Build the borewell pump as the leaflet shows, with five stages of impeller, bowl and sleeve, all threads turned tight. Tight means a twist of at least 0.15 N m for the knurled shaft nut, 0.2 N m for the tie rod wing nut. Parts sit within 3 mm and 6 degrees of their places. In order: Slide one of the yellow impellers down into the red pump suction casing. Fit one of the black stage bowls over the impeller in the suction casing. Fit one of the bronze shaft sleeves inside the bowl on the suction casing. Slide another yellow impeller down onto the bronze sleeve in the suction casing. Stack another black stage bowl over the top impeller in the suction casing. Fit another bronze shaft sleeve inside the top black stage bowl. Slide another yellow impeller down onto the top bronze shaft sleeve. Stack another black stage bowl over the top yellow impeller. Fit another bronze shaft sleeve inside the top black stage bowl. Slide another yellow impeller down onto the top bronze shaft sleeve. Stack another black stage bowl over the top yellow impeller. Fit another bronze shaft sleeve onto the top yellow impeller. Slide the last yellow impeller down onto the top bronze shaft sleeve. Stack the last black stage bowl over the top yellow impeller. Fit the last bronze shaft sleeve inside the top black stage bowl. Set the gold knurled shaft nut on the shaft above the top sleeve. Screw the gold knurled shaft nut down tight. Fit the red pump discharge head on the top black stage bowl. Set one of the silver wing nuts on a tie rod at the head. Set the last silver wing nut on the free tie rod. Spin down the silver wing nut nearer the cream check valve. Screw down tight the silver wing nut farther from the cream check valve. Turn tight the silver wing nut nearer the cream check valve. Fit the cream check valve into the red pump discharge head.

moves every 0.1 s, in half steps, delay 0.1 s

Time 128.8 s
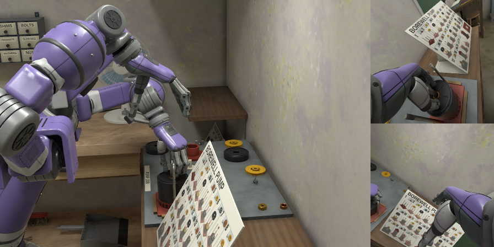C519 R485581497500600500599500510096t515488623i521606624m504606625r487607622e421566439 L488648562499600500424500565033t515478624i524429625m506430625r490460566e456608653

L502434501t500515500i500485500m500485500
L505414504500496500500t500517500i500483500m500483500
L526420519500480500500t500514500i500486500m500486500
L549442536500464500500i500492500e491462501
L567468553500450500500
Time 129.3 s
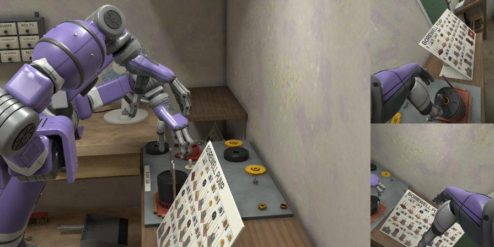C519 R485581497500600500599500510096t515488623i521606624m504606625r487607622e421566439 L490631564499600500420500560072t515497625i524409626m506409625r490460566e456600651

L579492563500440500500
L583512564501442498500
L581522561503444499500
L581532561503438499500
L578540558503436499500e518506483
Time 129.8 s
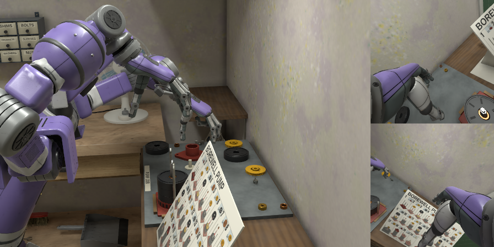C519 R485581497500600500599500510096t515488623i521606624m504606625r487607622e421566439 L510629580499600499401499513079t515501624i524406626m506406625r490460566e456598651

L576548558501438498500e522508477
L574550557501440498500
L574552557503442499500
L578552560503442499500
L576550558501442498500
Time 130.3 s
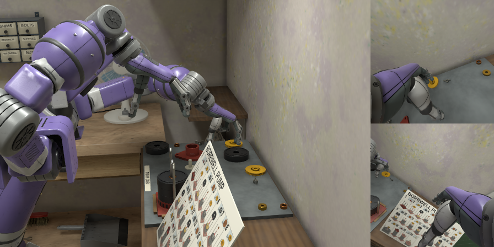C519 R485581497500600500599500510096t515488623i521606624m504606625r487607622e421566439 L531641596499600499410499457079t515501624i524406626m506406625r490460566e462601645

L576550558501442498500
L576550558503442499500e539518435
L573550554503446499500
L561550546503452499500
L544552535503462499500
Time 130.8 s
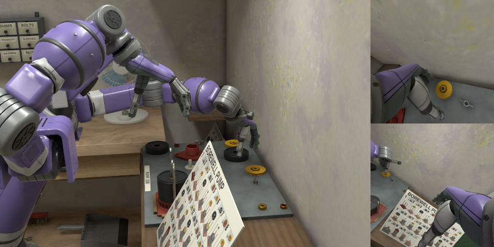C519 R485581497500600500599500510096t515488623i521606624m504606625r487607622e421566439 L551654611499600499444499417079t515501624i524406626m506406625r490460566e472607629

L526548519503480499500
L512542508501494498500
L505524504
L502510501
hold
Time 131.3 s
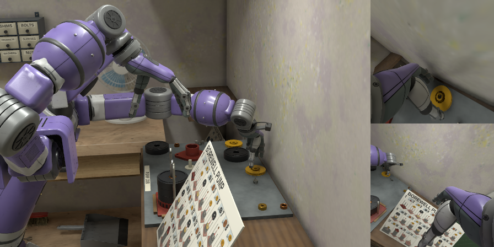C519 R485581497500600500599500510096t515488623i521606624m504606625r487607622e421566439 L558664616500600500459499409079t515501624i524406626m506406625r490460566e476613619

hold
L500510500
L500520500
L501528498502500501500
L501532498
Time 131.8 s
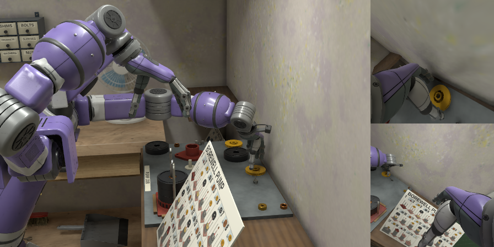C519 R485581497500600500599500510096t515488623i521606624m504606625r487607622e421566439 L558667616500600500459500409079t515501624i524406626m506406625r490460566e476614619

L500528500
L498522499
L498512499
hold
hold
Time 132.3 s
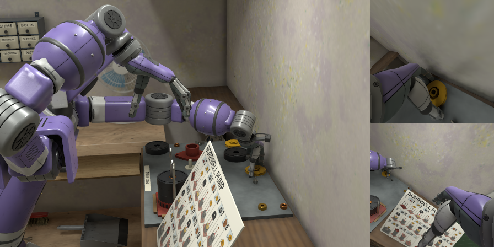C519 R485581497500600500599500510096t515488623i521606624m504606625r487607622e421566439 L558673616500600501459501409079t515501624i524406626m506406625r490460566e476618618

Lt500495500i500505500m500506500
Lt500489500i500511500m500512500
Lt500498500i499500500m500501500
Lt501485500i499506500m500506500r500500499
Lt502471497i499513499m500512498r500500497
Lt503462494i499519499m500519497
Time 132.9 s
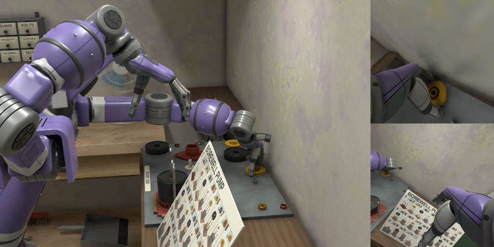C519 R485581497500600500599500510096t515488623i521606624m504606625r487607622e421566439 L558673616500600501459500409068t515495625i523411626m506412625r490460566e476618618

L502492501t502464493r500500497
L502476501t502462492i499519498m500518496r500500497
L497458497t502463492i499520498
L487446489t502465493i499519498r500500497e497466518
L478446483500508500500t502467494i498518498m500517497e490464532
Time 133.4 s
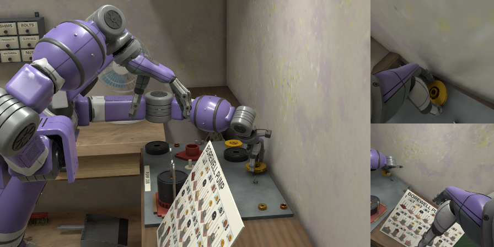C519 R485581497500600500599500510096t515488623i521606624m504606625r487607622e421566439 L558668616500600501459500409062t515491625i524414626m506414625r490460561e476615619

L471456478500520500500t502471495i498515499m500515498r500499497
L459464470500530500500t502474496i498513499m500513498r500499497
L446460458499536502500t502477497i499512499m500511498
L440454452499538502500t501479497i499511499r500499498
L436452450499538502500t501479498m500510499e473472546
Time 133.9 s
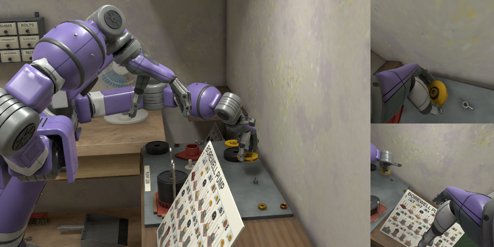C519 R485581497500600500599500510096t515488623i521606624m504606625r487607622e421566439 L548656608500600501442501419062t515492625i524414625m506414625r490459557e471608632

L436452451499536502500t501478498r500498499e476470536
L438454451499536502500t501477498m500511499
L438456451499538502500t501475497i499512500m500511498
L438454451499538502500t501474497m500512498
L440456452499538502500t502471495i499514499m500514497
